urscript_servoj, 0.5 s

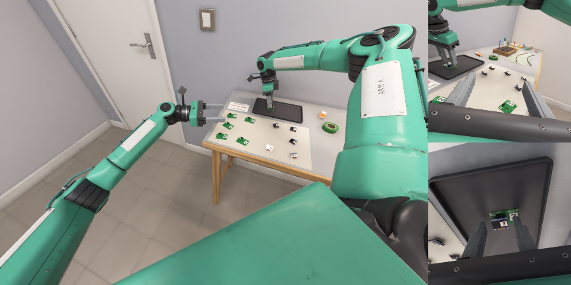R joints -61 131 36 68 109 -86 -38, 624 -581 33, -24 -23 -94, 71 -70 -2, 42. L joints 61 3 -62 75 132 -53 108, 545 -248 120, -37 -93 0, -93 37 1, 75. Torso joints 494. Camera 128 -34 461, 61 -27 -74, -40 -92 0
servoj([-1.0733, 2.2909, 0.6368, 1.1796, 1.8950, -1.4946, -0.6713]) # right
rq_move(158) # right
servoj([1.0569, 0.0487, -1.0798, 1.3092, 2.3084, -0.9300, 1.8929]) # left
rq_move(81) # left
set_torso([0.494])

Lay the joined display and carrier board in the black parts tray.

servoj([-0.9960, 2.3249, 0.6479, 1.1422, 1.9165, -1.6006, -0.6981]) # right
rq_move(81) # right
